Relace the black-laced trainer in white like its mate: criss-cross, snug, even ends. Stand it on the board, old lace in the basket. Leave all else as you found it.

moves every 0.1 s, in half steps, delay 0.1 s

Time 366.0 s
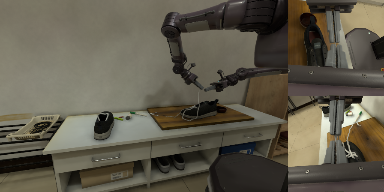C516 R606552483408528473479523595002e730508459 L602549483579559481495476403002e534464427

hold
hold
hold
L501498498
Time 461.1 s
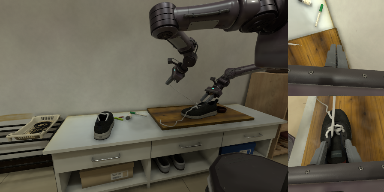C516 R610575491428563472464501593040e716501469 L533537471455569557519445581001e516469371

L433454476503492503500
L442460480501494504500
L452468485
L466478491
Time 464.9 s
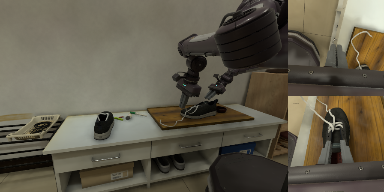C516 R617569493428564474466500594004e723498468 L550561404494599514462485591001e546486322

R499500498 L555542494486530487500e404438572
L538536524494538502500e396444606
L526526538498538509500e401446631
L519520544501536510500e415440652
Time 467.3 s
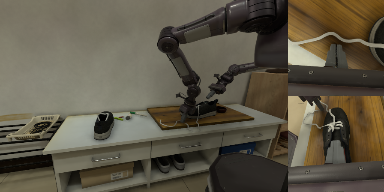C516 R617569493428564473465500594000e723498468 L564600456483597519574500567013e527482414

hold
hold
hold
hold
L489472499505504503500
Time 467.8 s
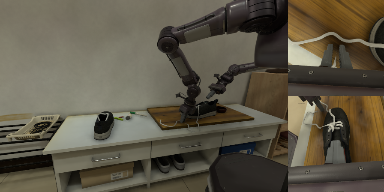C516 R617569493428564473465500594000e723498468 L563600456483597519574500567013e527481413

L475450499509512504500
L449458496515524508500e462472428
L427476494520532511503e458484393
L419484495524536512500e467490380
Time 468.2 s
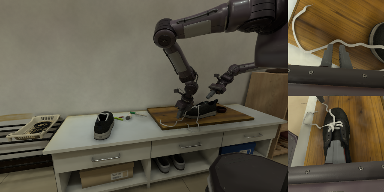C516 R617569493428564473465500594000e723498468 L553592456482593532584498554013e519476397

L419484495525538514500e478490381
L417482495525538514500e490492396
L422482496525536514500e497488418
L451488498515522510500
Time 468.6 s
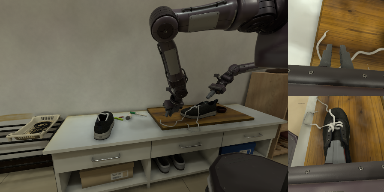C516 R617569493428564473465500594000e723498468 L535589455485584553596499529016e516473375

L485494498506508505500
hold
hold
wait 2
L496512507506518500500
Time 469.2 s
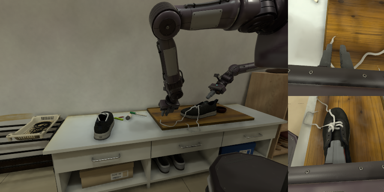C516 R617569493428564473465500594000e723498468 L533588455485582555597500525016e516473373

L490524515515536500500
L488528516516542499500
L490528515515542500500e503522518
L490526515515542500500
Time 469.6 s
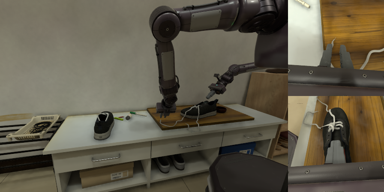C516 R617569493428564473465500594000e723498468 L531593458501576565600499500016e516476376

L491526513515538500500
L494522508511522501500
L500518500504508501497
L502508499500500500496
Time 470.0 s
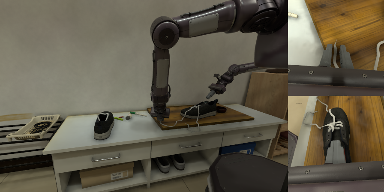C516 R617569493428564473465500594000e723498468 L529599461516571569597500477016e517481380

hold
hold
L500502500500500500497
hold
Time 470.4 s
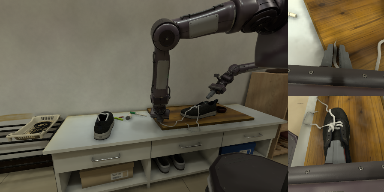C516 R617569493428564473465500594000e723498468 L529600460516570569597500478009e517482381

L502502499498500501497
hold
hold
hold
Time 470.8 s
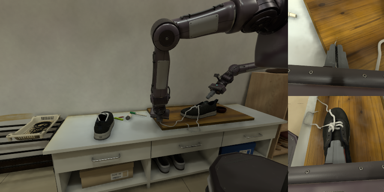C516 R617569493428564473465500594000e723498468 L529600460516570569597500477003e517482381

L502474499500498500497
L501448502
L494432508498492494500
R502498499 L487432514495484489500
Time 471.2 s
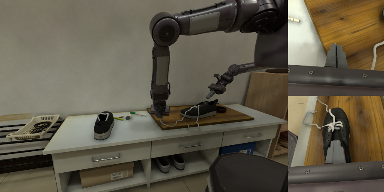C516 R617569493428564473465500594000e723498468 L528591461515571569598498480001e516476375

L477430528492470479500
L468428539490458472507
L463426544489454468500
L465426544488452466500
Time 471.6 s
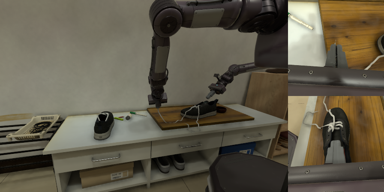C516 R617569494428564473465500594000e723498468 L522575469510573567597478509001e516470369

L466424541488452466500
L470426538489454468500
L474432531489452468507
L481440520489452468500
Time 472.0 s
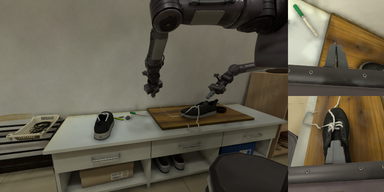C516 R616569494428564473465500594000e723498468 L514559478505577563579458545003e516467368

L489444512489452468500
L492448509489452468500
L495448506488454466500
L497448503488454466500
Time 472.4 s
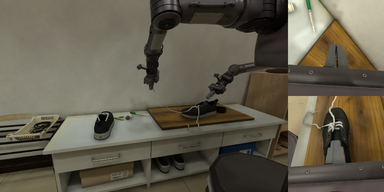C516 R616569494428564473465500594000e723498468 L512548480503582558545447572003e516466368

L497448503489452468500
L497448503489452468500
L499452504488452466500
L504458505488452466500
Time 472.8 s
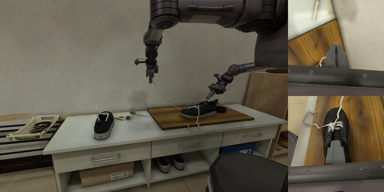C516 R617569493428564473465500594000e723498468 L511537481505586551501448586003e515465371

L512468505487454469500e496492530
L519480507487454469500e497492534
L538500516484454467500e500496544
L558524520482456468500
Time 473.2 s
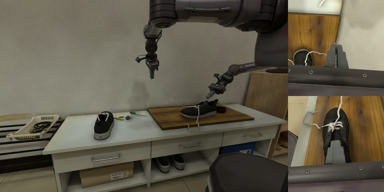C516 R616569493428564473465500594000e723498468 L516533483510589544459463583003e515464378

L572540525480458468500
L581554526480458466500
L583558528480458466500
L581558526482458468500
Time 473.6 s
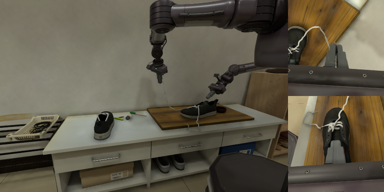C516 R617569494428564473465500594000e723498468 L532545489520592534428490569003e517467392

L583556526482458468500
L583556528480456466500
L582556530480456466500e523530558
L583556526482458468500
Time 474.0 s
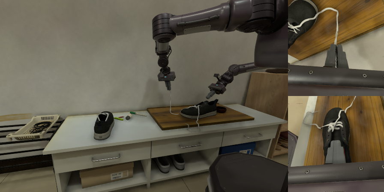C516 R617569494428564473465500594000e723498468 L551558495533590529411519541003e521474404

L583546521482458468500
L586536514480458466500
L585522506480456466500
L585512498482456468500
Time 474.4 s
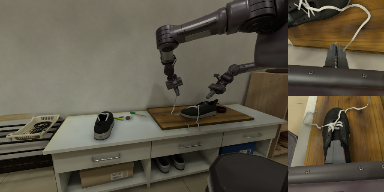C516 R617569494428564473465500594000e723498468 L569567499545584528411546506003e525483409

L585502492482456468500
L582498488482458468500
L569506488484466475500
L552518487491478484500
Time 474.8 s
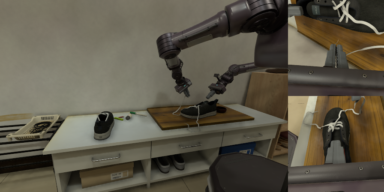C516 R617569494428564473465500594000e723498468 L587568497554577533427563473003e526490406

L536528487495490491500e509518502
L522532489e508512506
L511520495
hold
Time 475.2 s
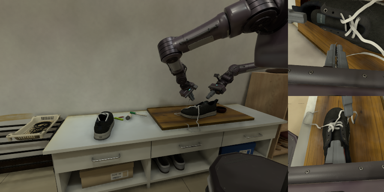C516 R617569494428564473465500594000e723498468 L592574495556576534431565468003e528493406

hold
hold
hold
hold
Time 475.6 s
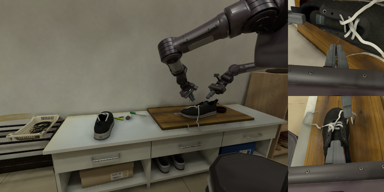C516 R617569494428564473465500594000e723498468 L592574495556576534431565469003e528493406

hold
L509494495
L515490494
L511492495
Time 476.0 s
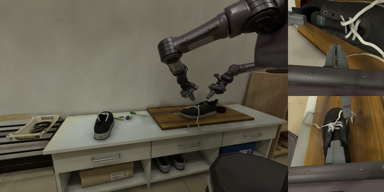C516 R617569494428564473465500594000e723498468 L594573494556576534431565469003e527493406

hold
L503502497
L505508496
L507512496
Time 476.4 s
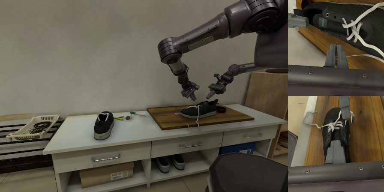C516 R617569494428564473465500594000e723498468 L595574494556576534431565469003e528494406

L507510496
hold
L501500498
hold
hold
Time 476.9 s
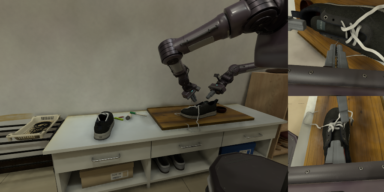C516 R617569494428564473465500594000e723498468 L596575493556576534431565469003e528494406

R493508496508500479500
R485518492515500460500
R483520491518498453500
R488524493518498453500
